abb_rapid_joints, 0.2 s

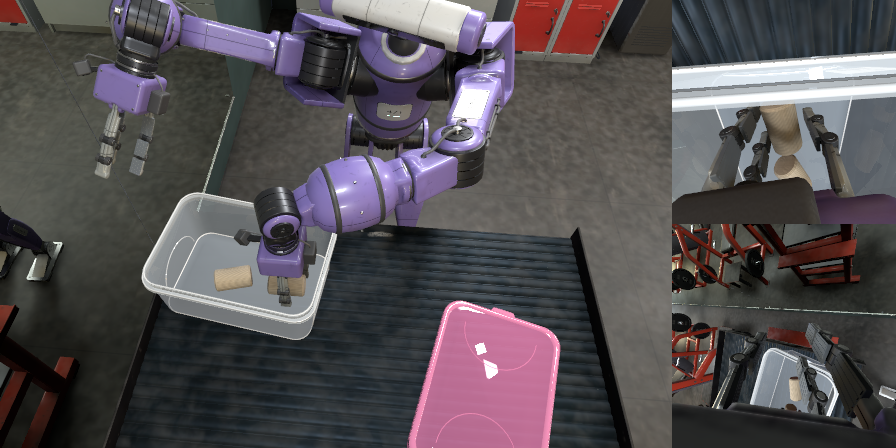R joints 142 115 -80 108 83 -97 -64, 510 -508 290, 53 -32 -79, -82 5 -57, 53. L joints 129 18 -85 60 -74 87 -21, 589 -207 31, 0 0 -100, 100 0 0, 58. Torso joints 447. Camera 1069 -71 932, -58 -5 -81, -9 100 0
T_ROB_R: MoveAbsJ [141.6,115.5,-80.4,107.7,83.2,-96.9,-63.8], vmax, fine, tool0;
T_ROB_R: g_MoveTo 53.3;
T_ROB_L: MoveAbsJ [129.3,18.2,-85.0,60.4,-73.6,87.3,-21.2], vmax, fine, tool0;
T_ROB_L: g_MoveTo 57.7;
Set_torso [446.8];

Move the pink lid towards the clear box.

T_ROB_R: MoveAbsJ [141.4,115.0,-80.4,108.1,83.1,-96.8,-63.8], vmax, fine, tool0;
T_ROB_R: g_MoveTo 23.4;
T_ROB_L: MoveAbsJ [131.4,19.4,-83.7,59.4,-72.4,89.9,-22.4], vmax, fine, tool0;
